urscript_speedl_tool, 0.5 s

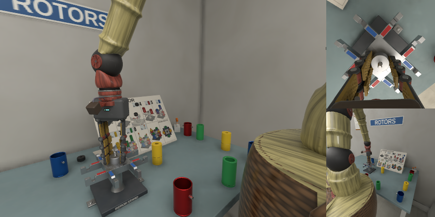R -153 223 424, 0 100 0, 99 0 -13, 34. Base. Camera 349, 0 18 98, 100 2 0

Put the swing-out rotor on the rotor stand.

speedl(in_tool([0.000, 0.002, 0.002, 0.00, 0.00, 0.00]), a=5)
rq_move(162)
set_base([0.000, 0.000, 0.000])
